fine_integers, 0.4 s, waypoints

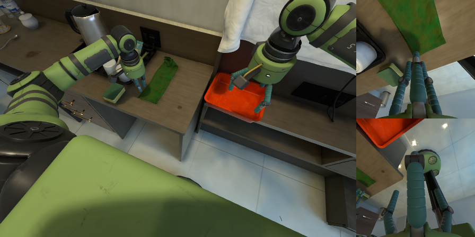R 450 -58 233, 0 0 -100, 0 -100 0, 102. L 459 367 71, 3 1 -100, -2 -100 -1, 21. Camera 109 26 588, 45 19 -87, 40 -92 0
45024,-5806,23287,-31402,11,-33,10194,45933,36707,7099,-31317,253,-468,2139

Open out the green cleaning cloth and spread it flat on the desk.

44987,-6016,23305,-31415,6,-4,10200,45012,36759,6989,-31439,-14,25,2024
